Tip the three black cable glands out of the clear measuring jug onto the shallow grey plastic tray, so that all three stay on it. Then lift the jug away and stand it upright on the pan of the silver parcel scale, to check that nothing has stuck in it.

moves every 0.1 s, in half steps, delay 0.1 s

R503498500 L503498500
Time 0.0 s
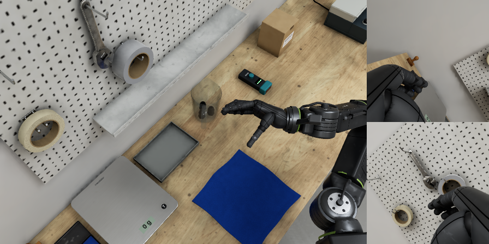C559 R526676353415514448447479582081t513490603i518589604m503590605r489590602l476588586e631719383 L489732230508497600595471491081t513510603i518411604m503411605r489410602l476412586e562777167

R501498498
R499498494504500498500
R493498489511498499500
R485496480519496495500
R475494470528492494500 L501500498
R466494463536488490500e455458518
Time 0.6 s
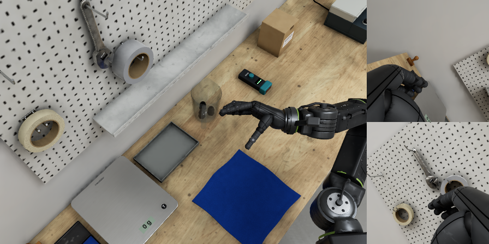C559 R524676351416519448445475580081t513490603i518589604m503590605r489590602l476588586e629717384 L489732230508497600595471491081t513510603i518411604m503411605r489410602l476412586e562777167

R457496454543486491500
R450500448549482490500
R443502443553478491500
R440506440556474491500
R436512442555472492500e391476526
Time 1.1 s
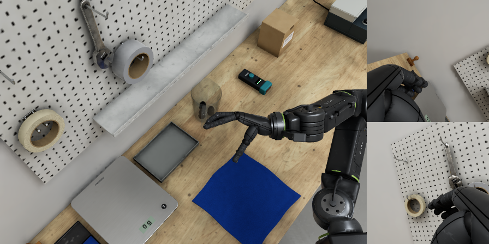C559 R514676342424541449435457562081t513490603i518589604m503590605r489590602l476588586e617709388 L489732230508497600595471491081t513510603i518411604m503411605r489410602l476412586e562777167

R434520445553470494500e382492524
R432526454549468496500e377512523
R431534471545468497500e376536519
R431542491540470498500e382560517
R432552515534474499500e396584512
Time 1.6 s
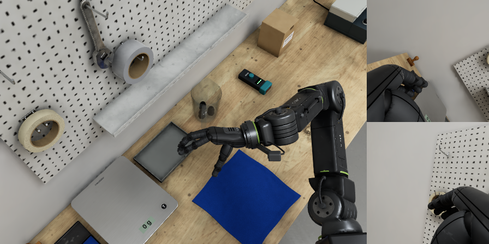C559 R501682332437562453423443528081t513490603i518589604m503590605r489590602l476588586e594707393 L489732230508497600595471491081t513510603i518411604m503411605r489410602l476412586e562777167

R433566544527482498500e413604510
R436582575522488497500e439620503 Le499502502
R444600604519496495500e468626498
R457620632519504492500e498630493
R478638658520512488500e527628488
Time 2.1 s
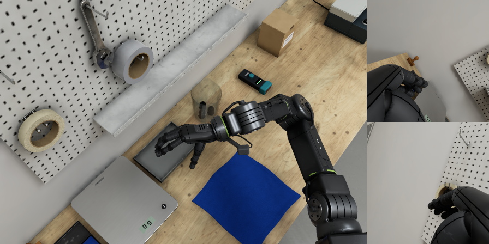C559 R488697344444571458419442509081t513490603i518589604m503590605r489590602l476588586e578726394 L488732230508497600595471491081t513510603i518411604m503411605r489410602l476412586e562777167

R501654676522518485500e554618484
R528664690523524480500e577604479
R557668695527528475500e597586477
R587664696528530471500e609566474
R614654689530530468500e616546472
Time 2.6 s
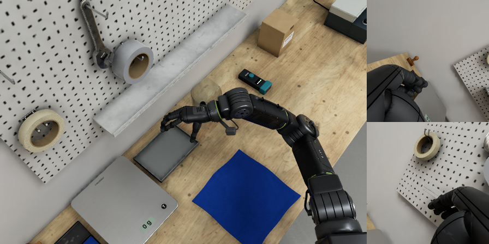C559 R490728380448582476415449512081t513490603i518589604m503590605r489590602l476588586e588751391 L489732230508497600595471491081t513510603i518411604m503411605r489410602l476412586e562777167

R635636675530528465500e618528470
R650616659530526465500e613512469
R655592640530524465500e605498470
R651570619529520467500e595488473
R637550598525518471500e580482476
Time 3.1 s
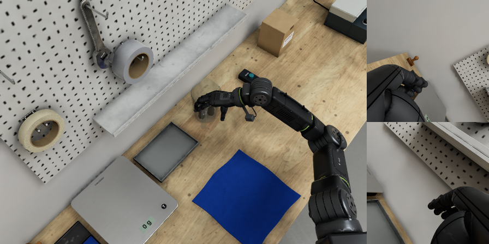C559 R517754414465594501408466520081t513490603i518589604m503590605r489590602l476588586e611758385 L489732230508497600595471491081t513510603i518411604m503411605r489410602l476412586e562777167

R619534576521514473500e567480479
R594520556516510480500e551482484
R567510535511506486500e534486489
R539504518507504491500
hold
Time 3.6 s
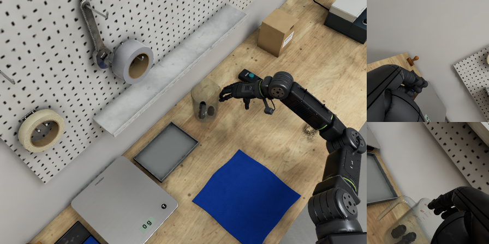C559 R538760429480597515406476525081t513490603i518589604m503590605r489590602l476588586e624755380 L489732230508497600595471491081t513510603i518411604m503411605r489410602l476412586e562777167

hold
R503498500
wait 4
R502498497
R504496495
hold
hold
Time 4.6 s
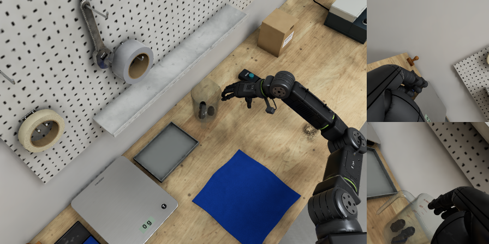C559 R539760429482597516406478525081t513490603i518589604m503590605r489590602l476588586e625754380 L489732230508497600595471491081t513510603i518411604m503411605r489410602l476412586e562777167

hold
R501498498
R495500506t500506501i500494501m500494500r500494500l500496502
R486500514t500511501i500489501m500488500r500488500l500491504
R476502524t500511501i500488501m500488500r500488500
R468502531t500512500i500489500m500488500r500488500e461498520
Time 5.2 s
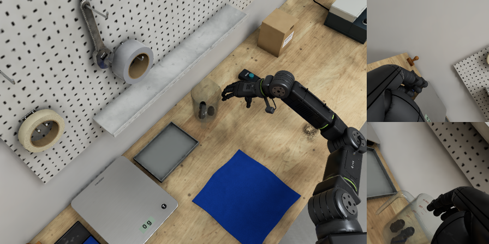C559 R539760430482597516406478525076t513495604i518583605m503584605r490584602l476584588e624754381 L489732230508497600595471491081t513510603i518411604m503411605r489410602l476412586e562777167

R463504537t500506500i500498500m500496500r500495500l500495502e450504522
R461502540t500510500i500495500m500497500r500494500l501494502
R459502542t500502500i500499500m500498500r500498500l501493502
R459504542t500504500i500496500m500495500r500496500
R465508538i500496500m500495500r500497500
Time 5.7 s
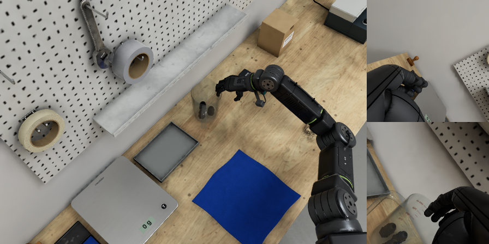C559 R531761437482597516406478525053t513508605i518573606m503574605r490572602l477574591e615753385 L489732230508497600595471491081t513510603i518411604m503411605r489410602l476412586e562777167

R468514534502500501500t500512499i500494500m500497500
R479526524t500501500i500499500m500498500
R486538514t500506500i500497500m500497500
R495548506t500495500i500501500m500499500
R499554502
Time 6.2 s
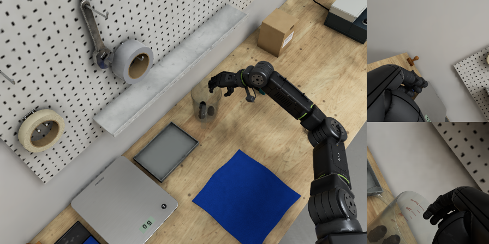C559 R525766444481597516406478525043t513513604i518569606m503569605r490570602l477572592e609751388 L489732230508497600595471491081t513510603i518411604m503411605r489410602l476412586e562777167

R501558498m500501500
R502558497
R502556497
R502552497
R502544497
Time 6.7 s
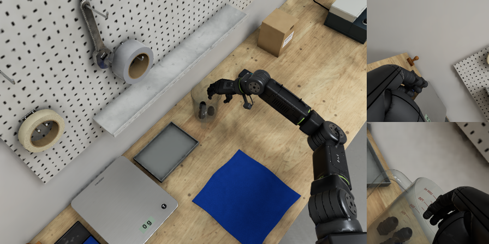C559 R524776444481597516406478525046t513510604i518569606m503569605r490569602l477572592e610755386 L489732230508497600595471491081t513510603i518411604m503411605r489410602l476412586e562777167

R502538497
R504530498
R501524498
Re500500500
R501506498
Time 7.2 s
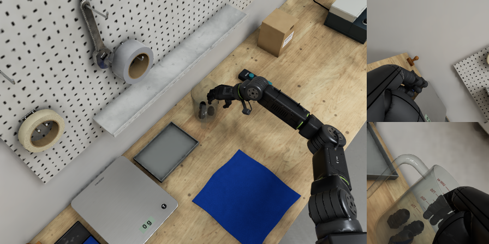C559 R525785444481597516406478525047t513510604i518569606m503569605r490569602l477572592e610758385 L489732230508497600595471491081t513510603i518411604m503411605r489410602l476412586e562777167

hold
Rt500503500i500497500m500497500r500497500l500498500
Rt500505500i500495500m500495500r500495500l500496500
Rt500505500m500495500r500495500
Rt500504500i500495500m500495500r500495500l500496500
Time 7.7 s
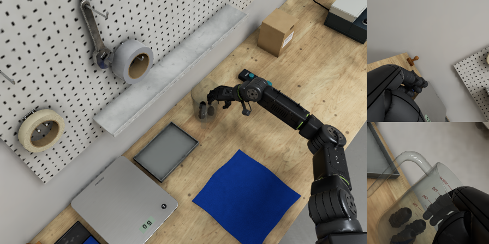C559 R524786444481597516406478525042t513512604i518567606m503567605r490567602l477570592e610758385 L489732230508497600595471491081t513510603i518411604m503411605r489410602l476412586e562777167

Rt500504500i500494500m500495500r500495500l500496500
Ri500494500m500495500r500495500l500496500
Rt500504500i500494500m500495500r500495500l500496500
Rt500504500i500494500m500495500r500495500l500496500
Rt500504500i500494500m500495500r500495500l500496500
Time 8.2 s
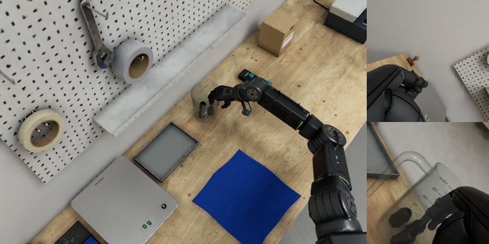C559 R524786444481597516406478525029t513517604i518558606m504559605r490560602l477564592e610758385 L489732230508497600595471491081t513510603i518411604m503411605r489410602l476412586e562777167

Rt500504500i500494500m500495500r500495500l500496500
Rt500504500i500494500m500495500r500495500l500496500
Rt500504500i500494500m500495500r500495500l500496500
Rt500504500i500493500m500495500r500495500l500495500
Rt500504500i500493500m500495500r500495500l500495500
